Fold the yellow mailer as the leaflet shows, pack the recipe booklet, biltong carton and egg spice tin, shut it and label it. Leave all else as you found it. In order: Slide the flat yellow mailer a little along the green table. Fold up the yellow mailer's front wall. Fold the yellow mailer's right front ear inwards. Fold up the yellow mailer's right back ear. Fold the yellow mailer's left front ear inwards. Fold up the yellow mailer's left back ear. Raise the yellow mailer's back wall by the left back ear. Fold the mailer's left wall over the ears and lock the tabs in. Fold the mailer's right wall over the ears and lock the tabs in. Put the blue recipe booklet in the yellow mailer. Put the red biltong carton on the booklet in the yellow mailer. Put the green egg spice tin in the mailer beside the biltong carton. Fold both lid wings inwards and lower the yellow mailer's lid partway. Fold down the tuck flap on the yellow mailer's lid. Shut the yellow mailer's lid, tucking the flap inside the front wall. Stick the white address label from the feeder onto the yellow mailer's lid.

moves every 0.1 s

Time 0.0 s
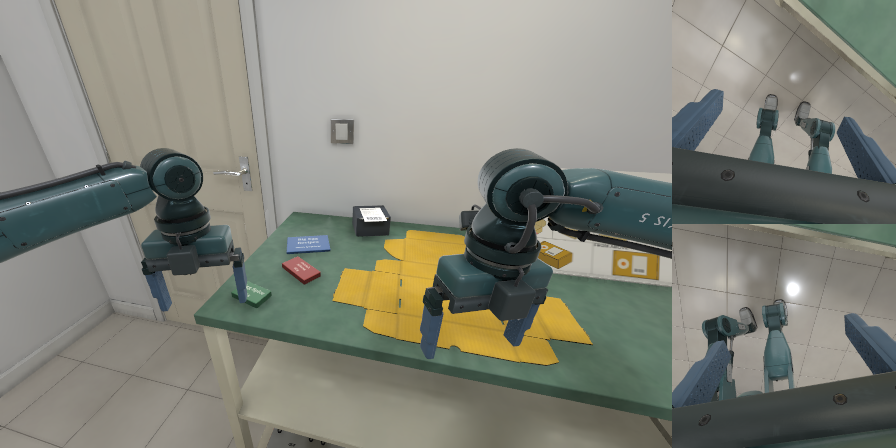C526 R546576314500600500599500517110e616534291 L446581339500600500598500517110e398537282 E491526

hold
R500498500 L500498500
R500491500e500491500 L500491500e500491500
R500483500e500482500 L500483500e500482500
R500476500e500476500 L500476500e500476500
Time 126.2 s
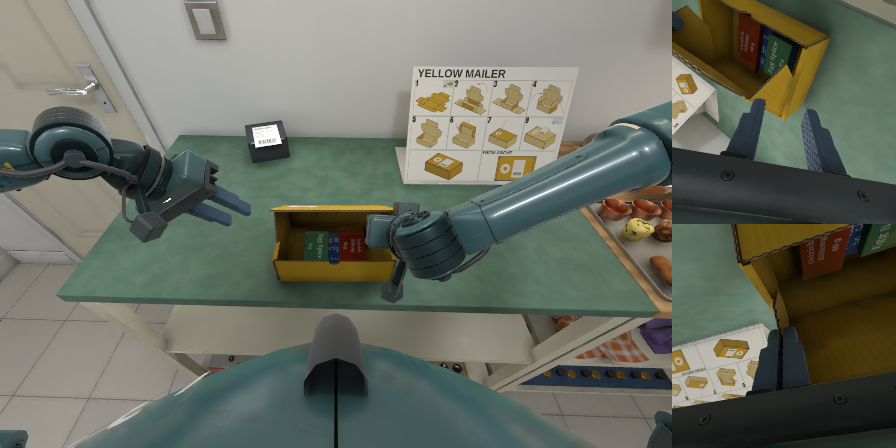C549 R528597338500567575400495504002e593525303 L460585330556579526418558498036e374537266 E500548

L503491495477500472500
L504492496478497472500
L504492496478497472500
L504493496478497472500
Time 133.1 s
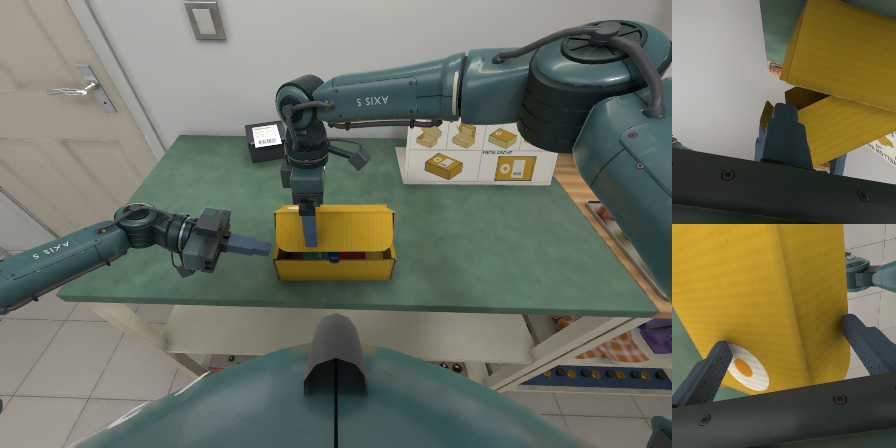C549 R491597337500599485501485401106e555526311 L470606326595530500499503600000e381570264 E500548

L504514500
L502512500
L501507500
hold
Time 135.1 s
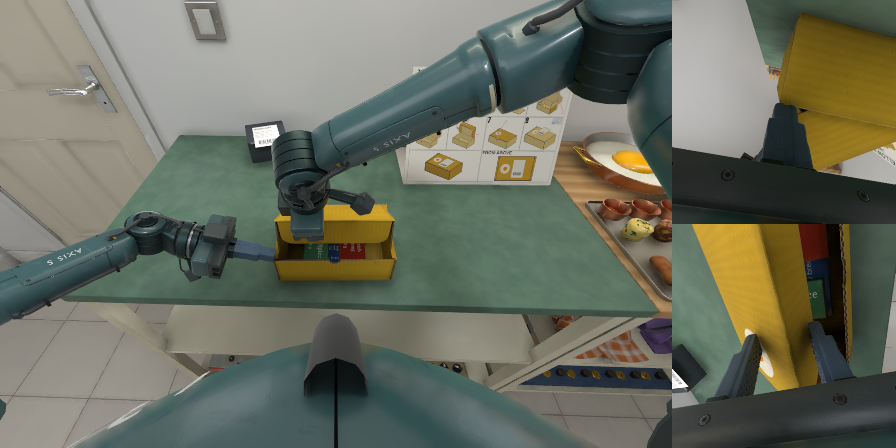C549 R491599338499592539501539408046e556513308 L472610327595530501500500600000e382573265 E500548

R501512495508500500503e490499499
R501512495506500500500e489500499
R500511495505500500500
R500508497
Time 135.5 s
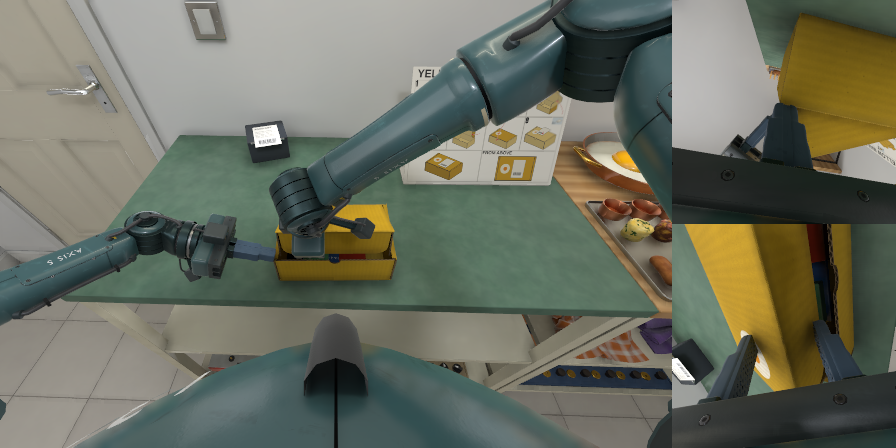C549 R491603336499587550501550413055e552513307 L472610327595530501500500600000e382573265 E500548

R500504498
hold
hold
hold
R501499498482500499500 L498494499
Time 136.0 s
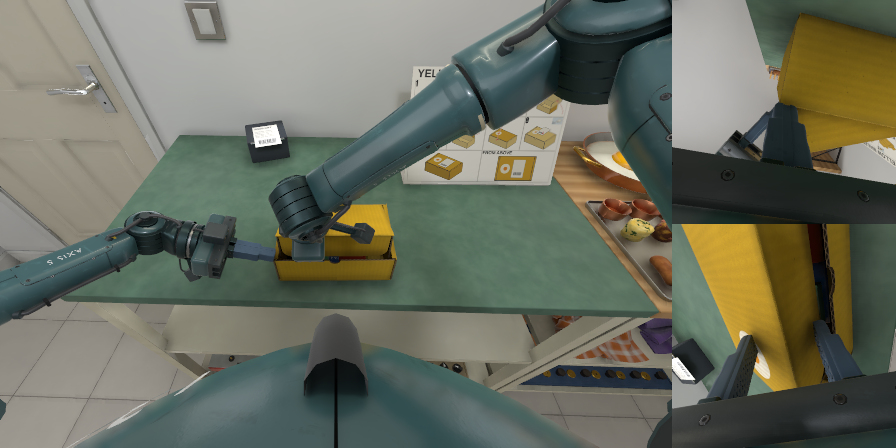C549 R491604336499586551501551414055e551513307 L472610327595530501499500600000e382573264 E500548

R501496495466501499515 L494486499500499502532
R500496493465500500500 L485483501502494509500
R500501490474500500529 L474488502503488517500
R499505488482500500500 L464490504505483524500
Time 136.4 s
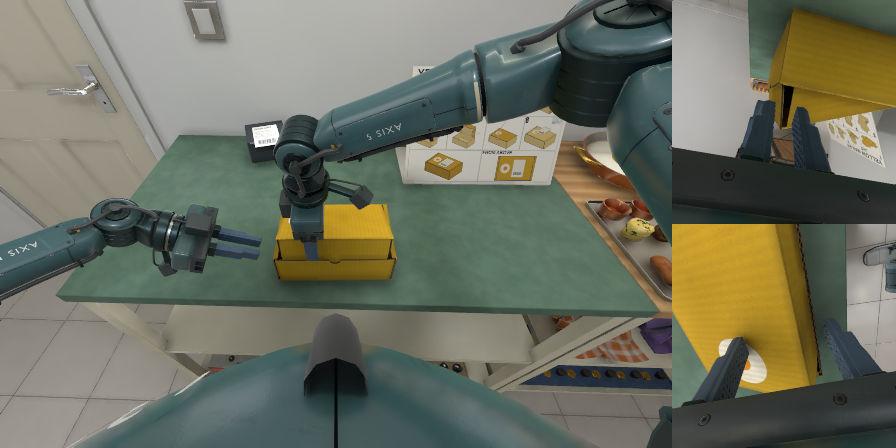C549 R491603332500600509501509400078e557519310 L464605327588546512488496599023e376564260 E500548

R499509488488500500500 L459490506506480528500
R500513492493499500500 L461491509506479529500
R500515494 L465492511506480528500
R500516497 L467494516506480529500
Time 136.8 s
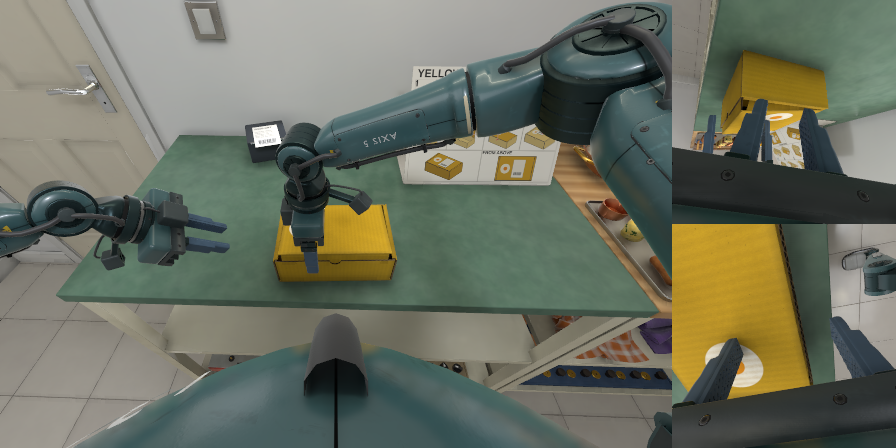C549 R491607329500600501502501400085e557524311 L450601330560571536468480593032e370549252 E500548

R500516498 L466494523507478531500
R500512499 L467494531508477532500e509503528
L468493537508477532500
R500497499 L469494543507477532500
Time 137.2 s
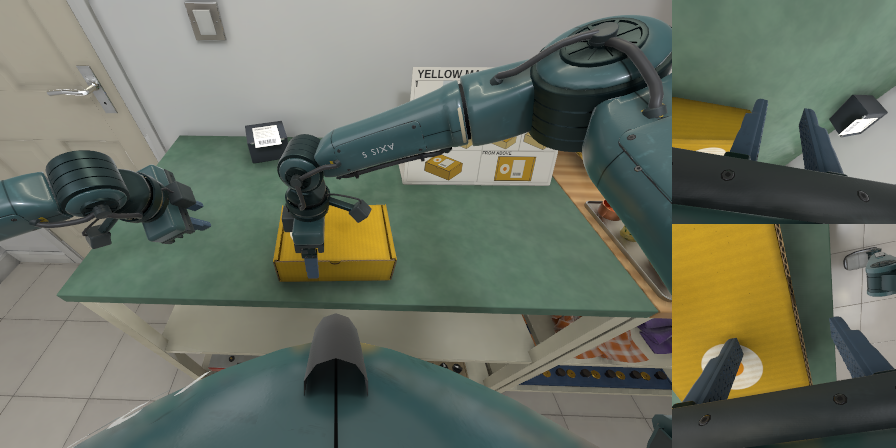C549 R491611329500600501502501400085e557526311 L435598343504582557456450575032e373550262 E500548

R500487499 L472496547507476531500e532511557
R510479501 L479497542506480527500e533507551
R525477502 L486497531505486521500e528503538
R540478502 L492499518502491513500e518504522
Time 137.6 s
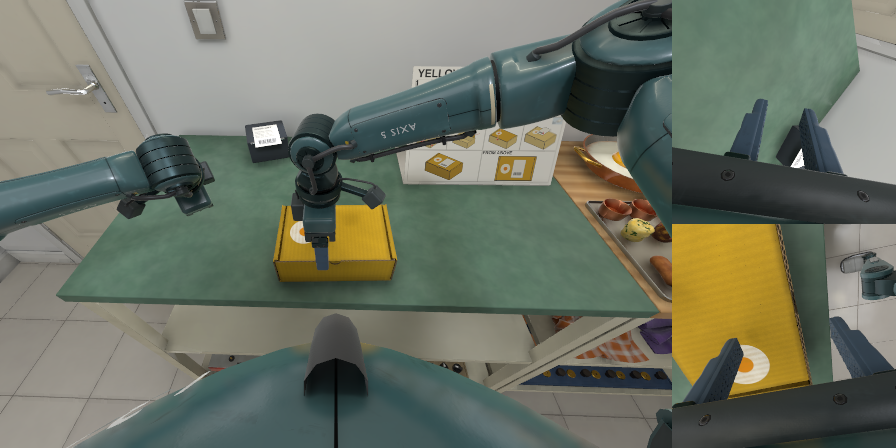C549 R496604329500600500502500400084e562521310 L427596357465573559459431560032e385553281 E500548

R550477502 Le508503509
R555479502 L499502501500499501500
R557483501 L500501500
R558488499499501499500
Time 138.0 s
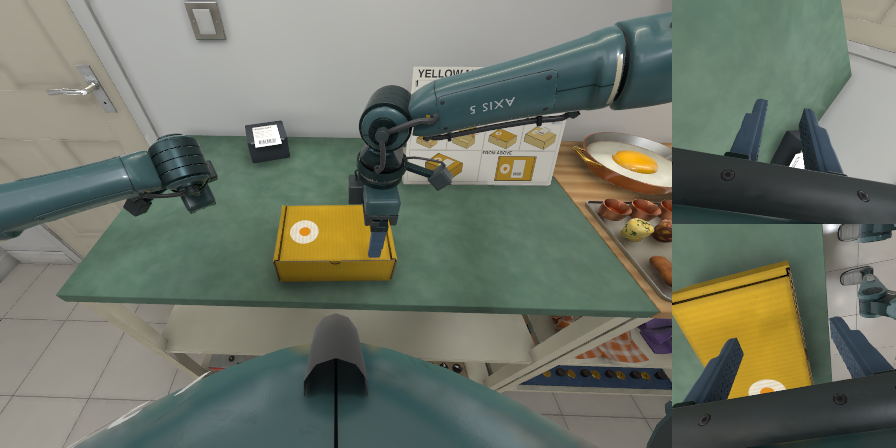C549 R521595330500600501502501400084e583515305 L427596359460570558460429558032e387553284 E500548

R558491497
R559493494
R559494491e549499467
R550496491e539500470
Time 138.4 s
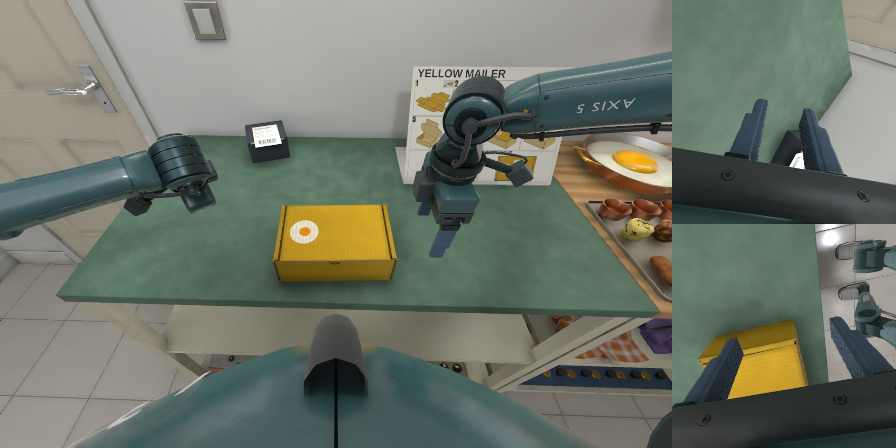C549 R545592327500600500501500400084e604515293 L427596359460571558460429558032e387553284 E500548

R537499493e527502477
R521500496
hold
R501500500500500500500
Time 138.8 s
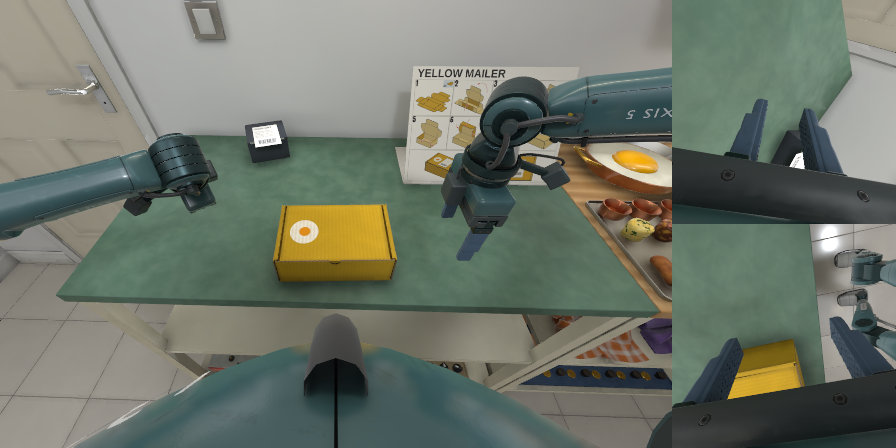C549 R553592326500600500501500400084e612515286 L427596359460571558460429558032e387553284 E500548

hold
hold
B500500494
B500500480
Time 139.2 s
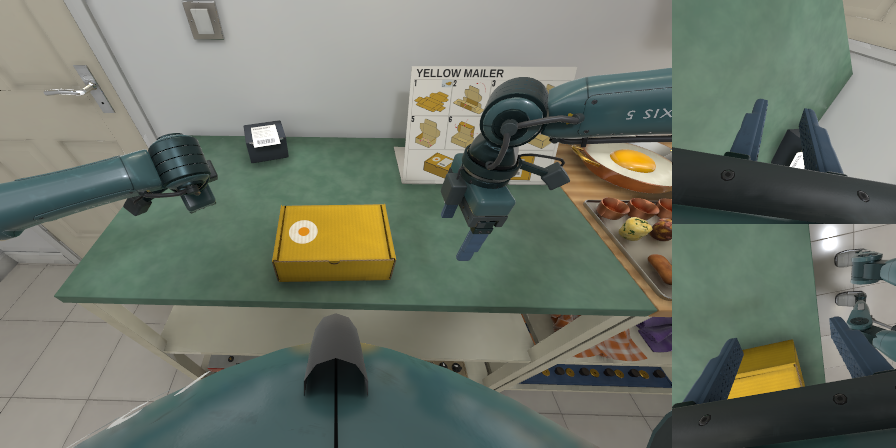C549 R553592326500600500501500400084e612515287 L427596359460571558460429558032e387553283 E500548

B500500462
B500500446
B500500437
B500500434
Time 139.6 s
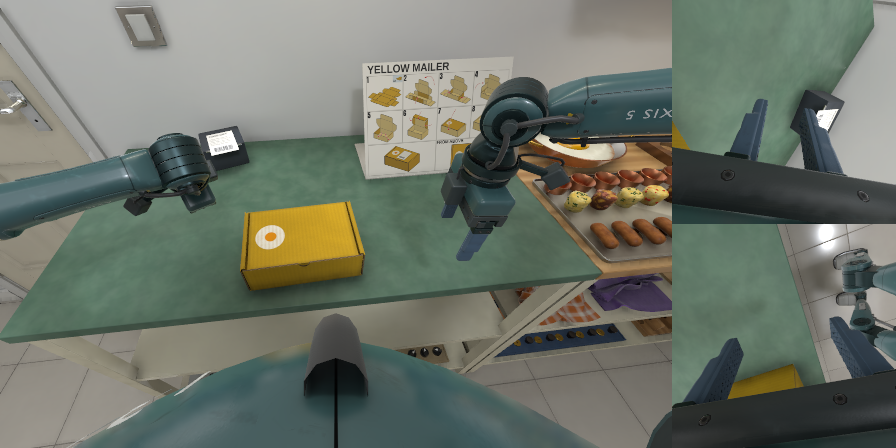C549 R553592326500600500501500400084e611515289 L427596359460571558460429558032e386553281 E500548

B500500437
B500500446
B500500461
B500500479
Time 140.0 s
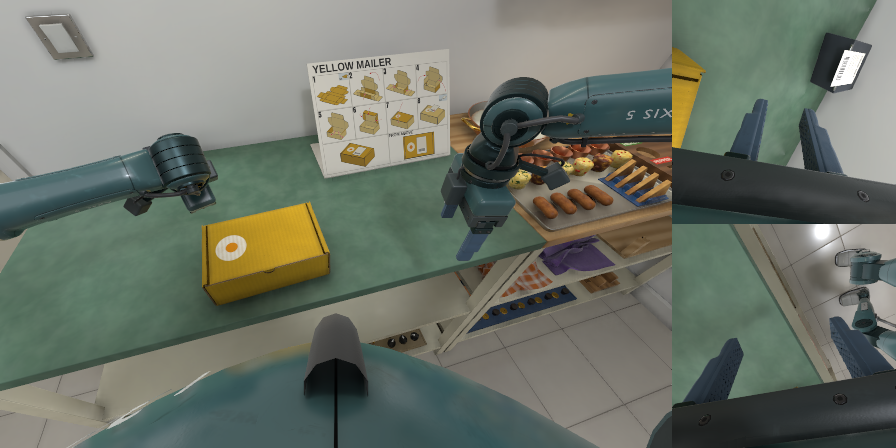C549 R553592326500600500501500400084e612515286 L427596359460571558460429558032e387553284 E500548

hold
hold
hold
hold
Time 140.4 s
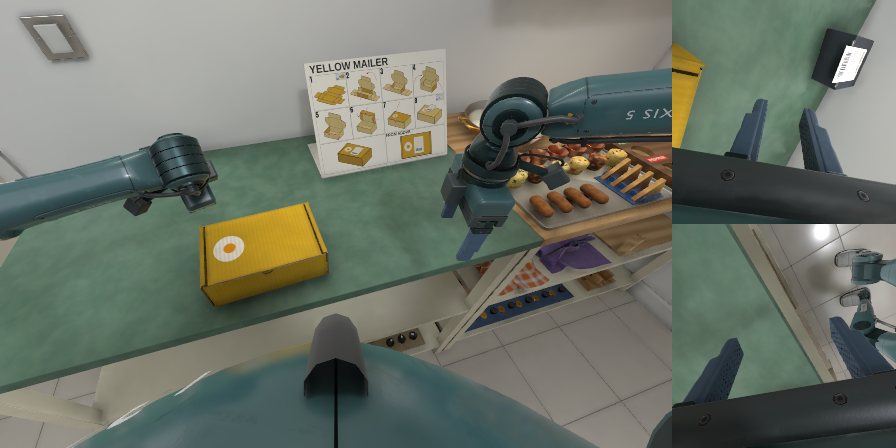C549 R553592326500600500501500400084e612515286 L427596359460571558460429558032e388553284 E500548

L498500502
L487501510
L475503521
L464506531
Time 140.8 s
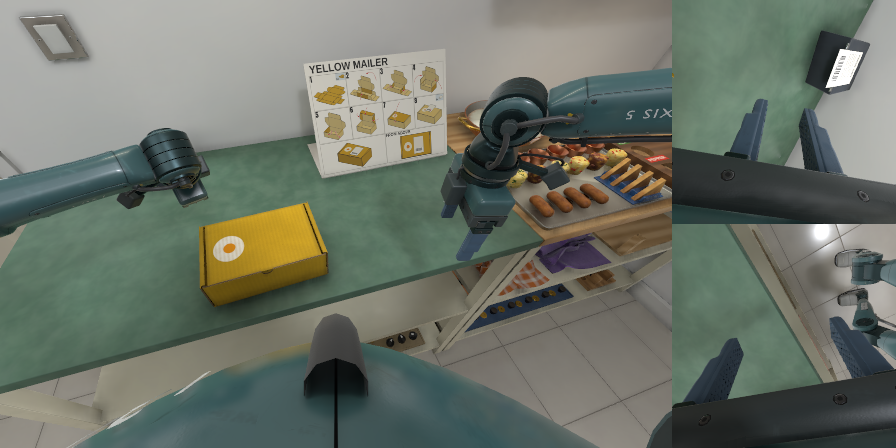C549 R553592326500600500501500400084e612515286 L420597365460571558460429558032e387553283 E500548

L460509538
L460513541
L462516542
L466519542
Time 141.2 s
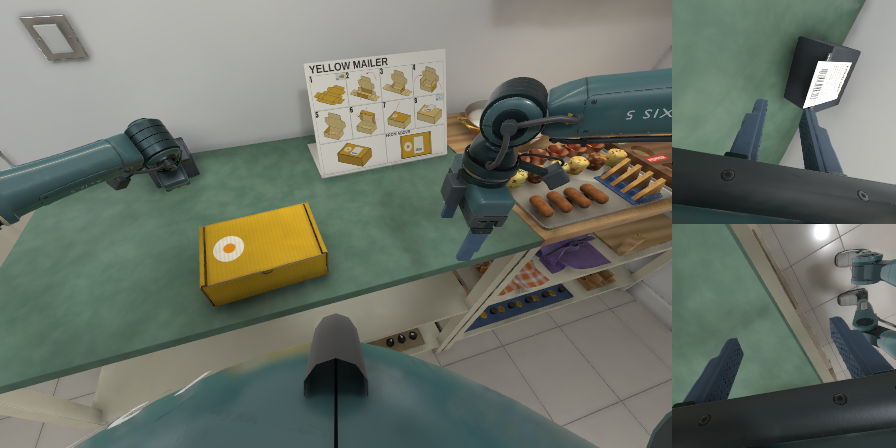C549 R553592326500600500501500400084e612515286 L405602380460571558460429558032e388554284 E500548

L469521542
L477519534
L485515524
L493508512
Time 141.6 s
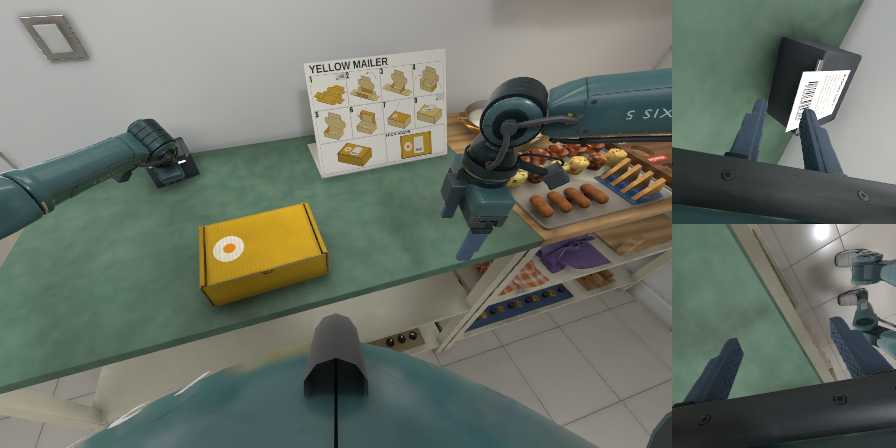C549 R553592326500600500501500400084e612515286 L394610394460571558460429558032e396557291 E500548

L498503504
hold
hold
L497504507
L493507514
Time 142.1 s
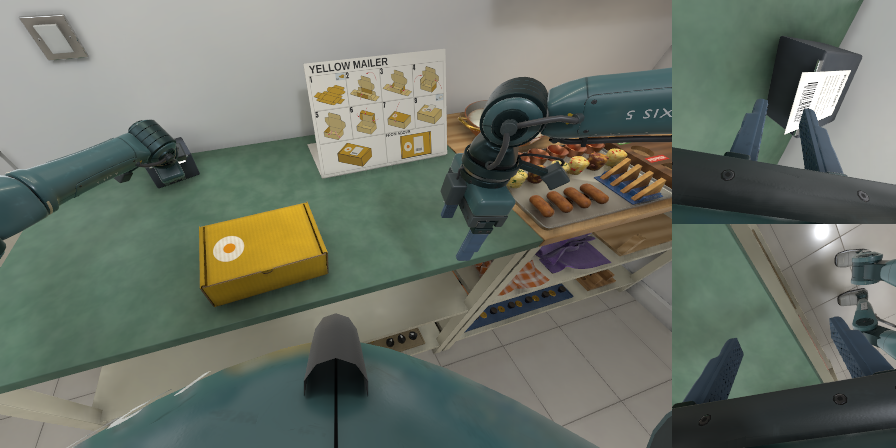C549 R553592326500600500501500400084e612515286 L393610396460571558460429558032e397557292 E500548

L491506517
L490502517
L491500514
L493499510
